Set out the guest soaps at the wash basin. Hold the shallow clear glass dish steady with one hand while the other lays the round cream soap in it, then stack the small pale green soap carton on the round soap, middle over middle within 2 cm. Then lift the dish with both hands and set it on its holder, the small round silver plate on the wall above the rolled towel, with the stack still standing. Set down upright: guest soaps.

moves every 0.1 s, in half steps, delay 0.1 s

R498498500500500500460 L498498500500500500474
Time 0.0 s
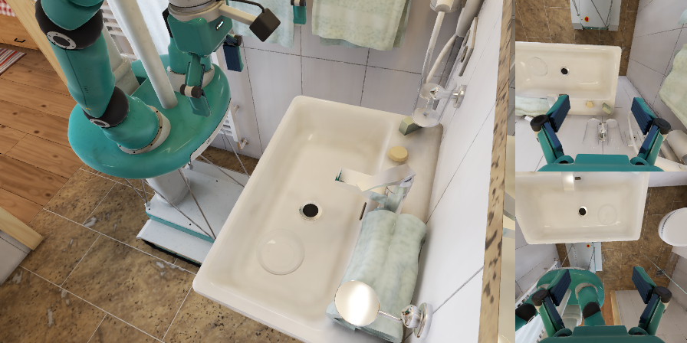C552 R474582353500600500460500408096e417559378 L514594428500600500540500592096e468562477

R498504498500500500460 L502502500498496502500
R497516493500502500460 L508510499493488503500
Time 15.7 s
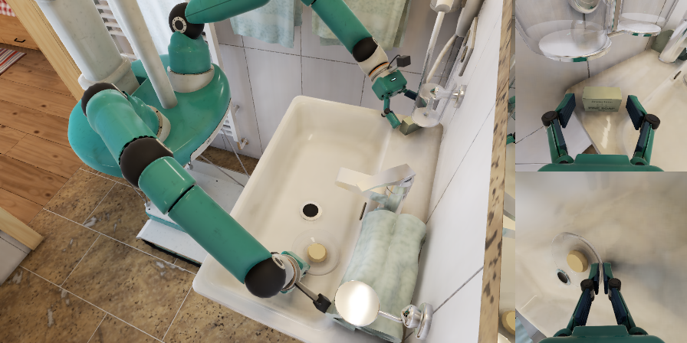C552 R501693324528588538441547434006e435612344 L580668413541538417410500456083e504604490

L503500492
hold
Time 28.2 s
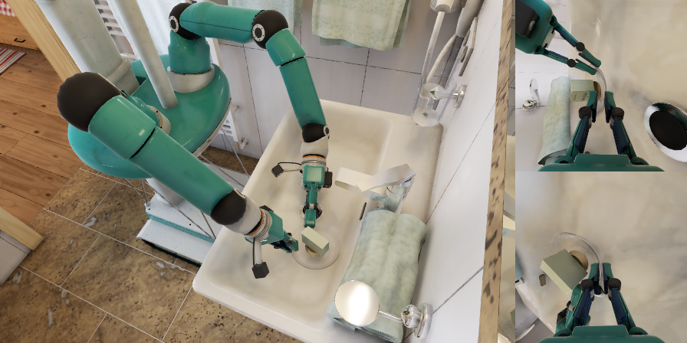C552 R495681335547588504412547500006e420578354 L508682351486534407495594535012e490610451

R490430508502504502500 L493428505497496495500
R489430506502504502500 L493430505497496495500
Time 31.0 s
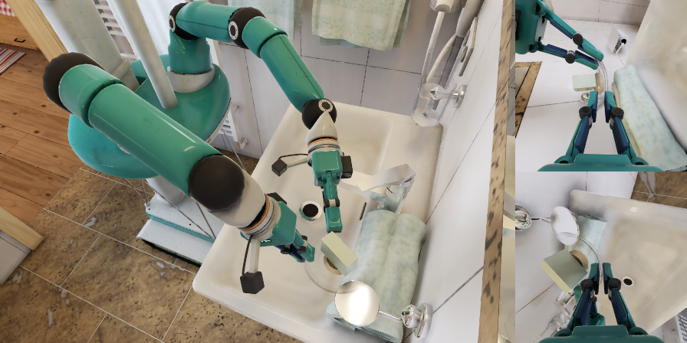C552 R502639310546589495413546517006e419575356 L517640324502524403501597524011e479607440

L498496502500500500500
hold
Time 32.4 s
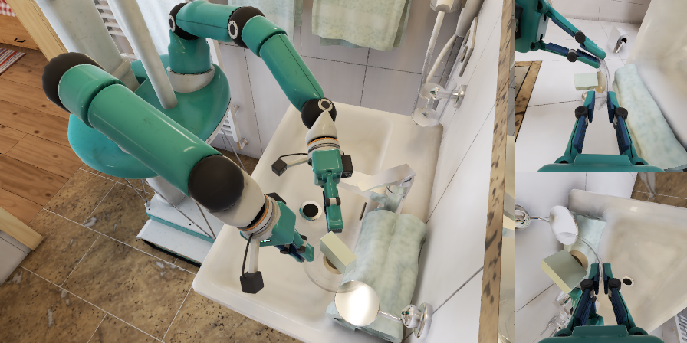C552 R502639311546589496413546516006e419575356 L517639324504524403501597524022e479607440

hold
R498496500
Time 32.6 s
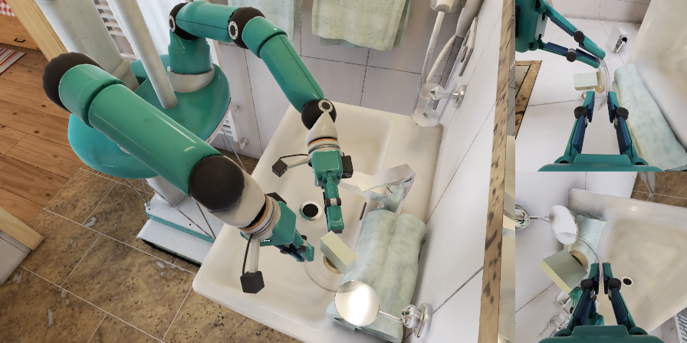C552 R502639311546589496413546516006e419575356 L517640324504524403501597524022e479607440

hold
R498496498 L497496504
R501496494 L498494512
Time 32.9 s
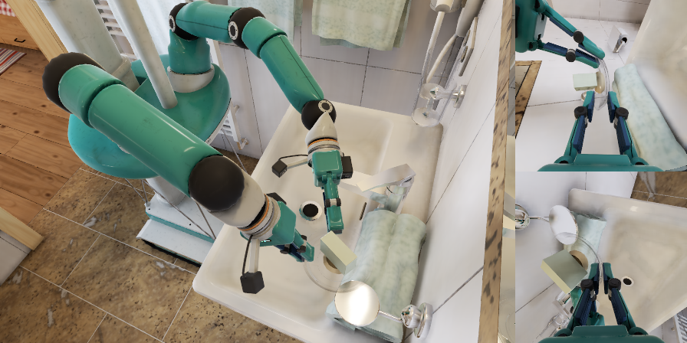C552 R502639311546589496413546516006e419575356 L517640324504524403501597524022e479606440

R504496487 L496490524
R506498477 L487490536
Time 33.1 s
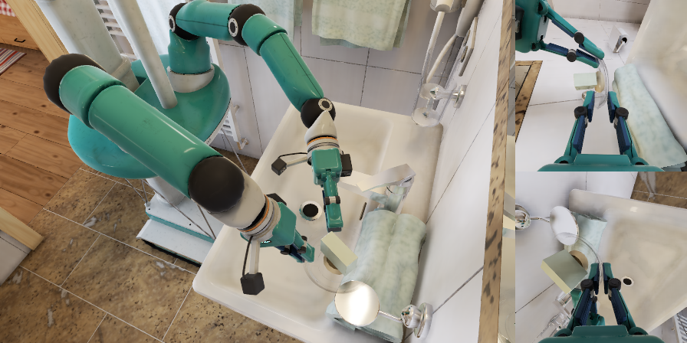C552 R502639310546589496413546516006e419576355 L517639327504523403501597524022e479603442

R508500469 L483488540
R510500465 L482490533
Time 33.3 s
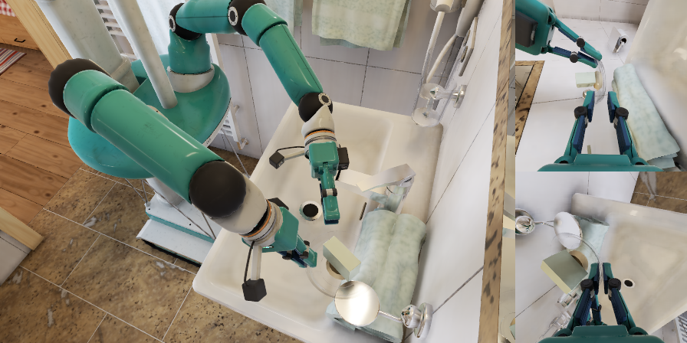C552 R503638306546588496413547516006e421578354 L515638331504523403501597523022e480597445

R513502464 L488492520
R513502462 L494496509
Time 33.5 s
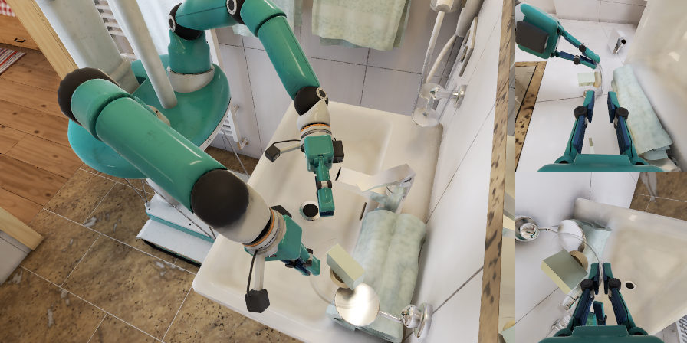C552 R505638302547588496413547516006e424582352 L514637333504523403501597523022e480594447

R511502463
R510502467
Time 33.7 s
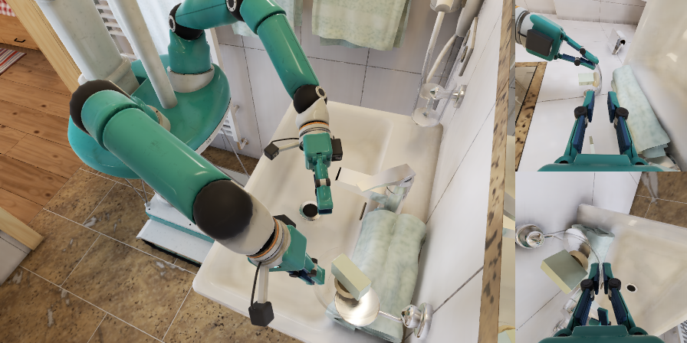C552 R506638298547588496413547516006e427587351 L513637334504523403501597524022e480594447

R509502475
R505502483
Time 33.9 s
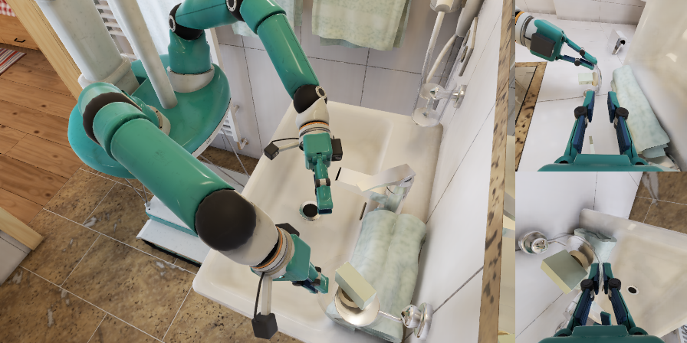C552 R507638296547588496413547516006e430592349 L514637334504524403501597524022e480594447

R502502490
hold
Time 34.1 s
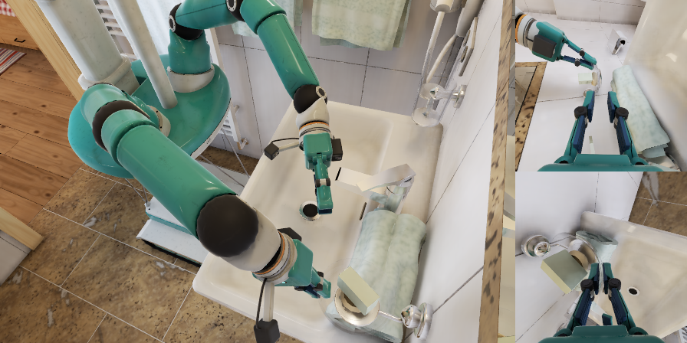C552 R507638294547588496413547516006e431594349 L514637334504524403501597524022e480594447

hold
hold
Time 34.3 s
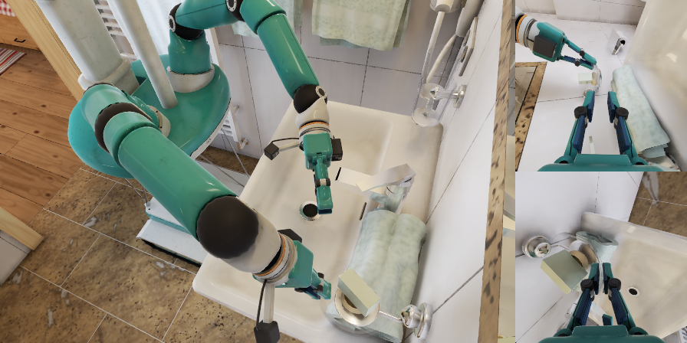C552 R507638294547588496413547516006e431595349 L514637334504524403501597524022e480594447

R500498500500500500500
hold
hold
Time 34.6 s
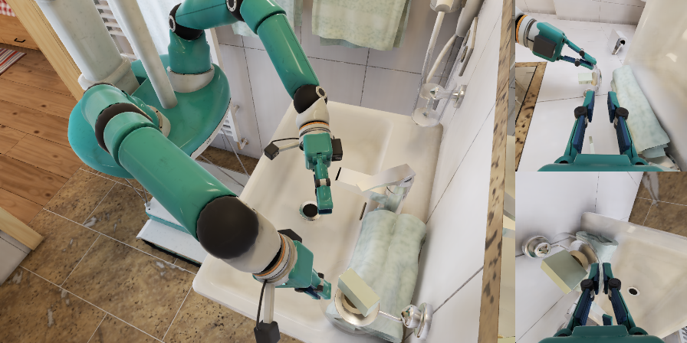C552 R507638294547588496413547517006e431595349 L514637334504524403501597524022e480594447

hold
R500498500500500500510
R500500500
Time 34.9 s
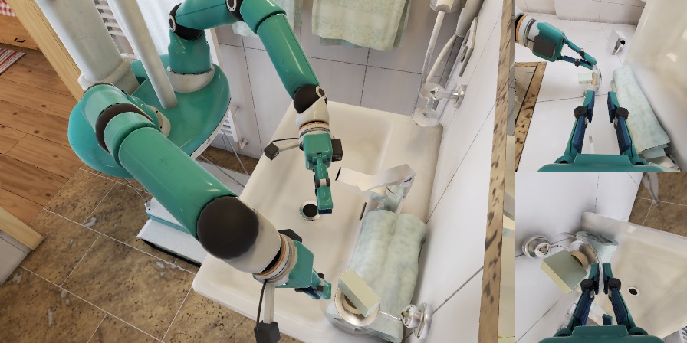C552 R507638294547588496413547517007e431595349 L514637334504524403501597524022e480594447

R500502500
R498500500
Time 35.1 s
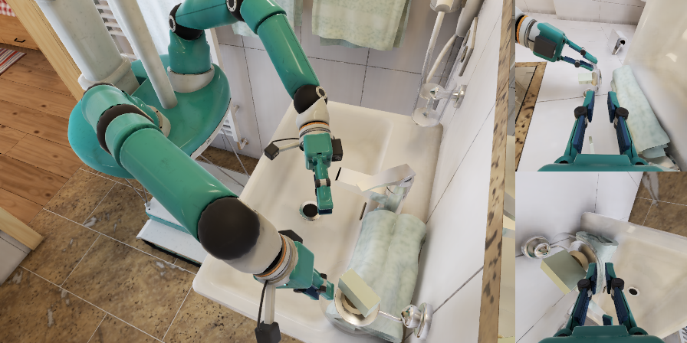C552 R507639294546589496413546517016e431595349 L514638333504524403501597524022e480594447

R498498500498500500500
hold
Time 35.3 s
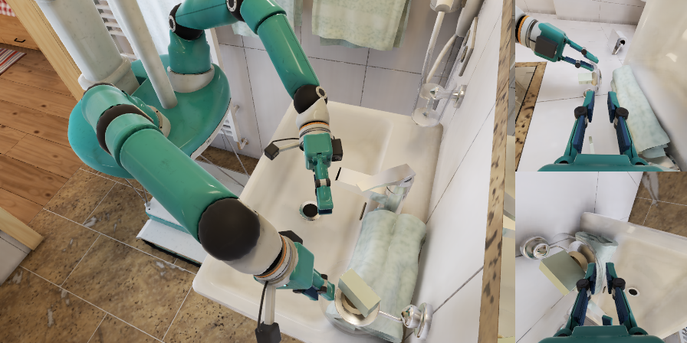C552 R507639294546588496413547516016e431595349 L514637333504524403501597524022e480594447

R498494502 L498496502
R496488501 L495496505
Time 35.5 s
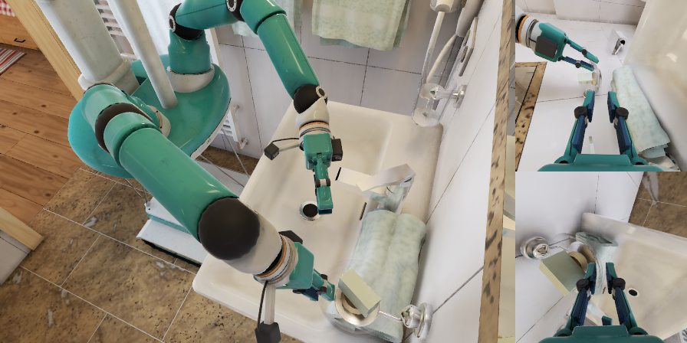C552 R507639294546588496413547516016e431595349 L514637334504524403501597524022e480594447

R489480502 L492494511
R481470503 L487492518
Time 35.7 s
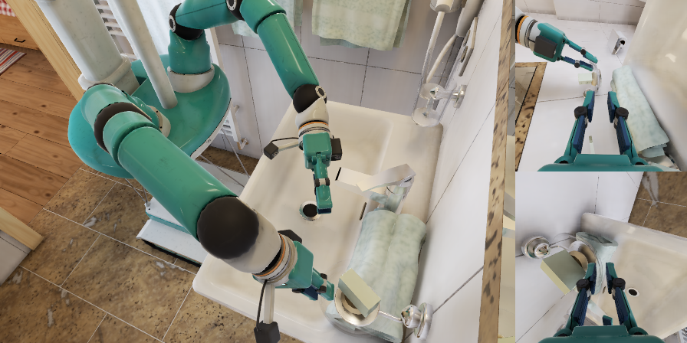C552 R507637294546588496413547516016e430593349 L513637334504524403501597524022e479593448

R473460505 L482492523
R462456509 L479490527
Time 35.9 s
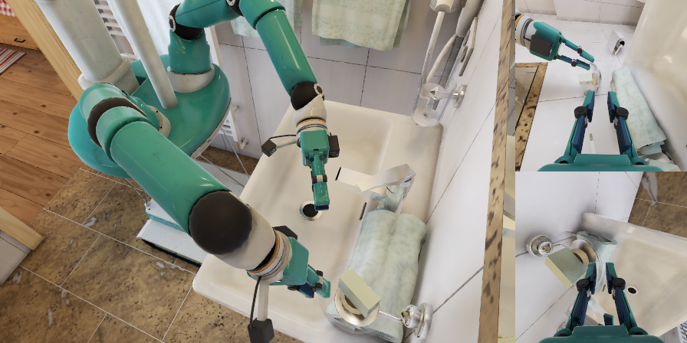C552 R504634295547588495413547516016e428590349 L511637337504523403501597524022e479590450

R450454515 L479490527
R442452518 L481490527
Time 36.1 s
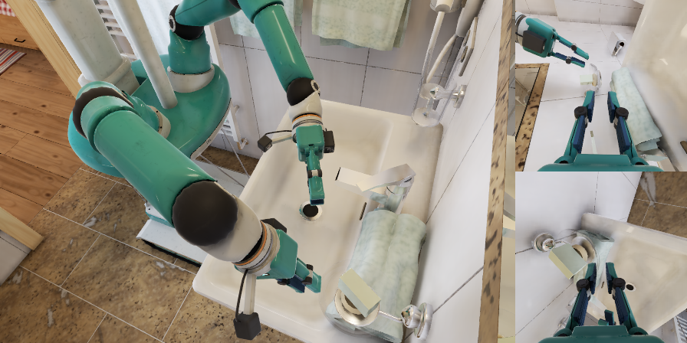C552 R499629296547588495413547516016e422583351 L509636340504523403501597524022e479587452

R446456517 L482492523
R461470511 L487494516
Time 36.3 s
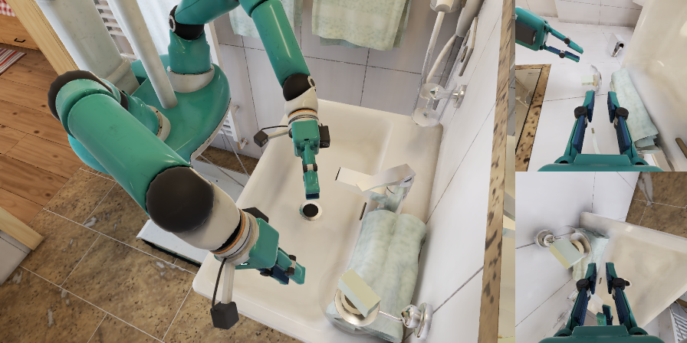C552 R493624298547588495413547516016e417577353 L507635342504523403501597524022e478584454

R478484508 L493496507
R489492504 L497498504
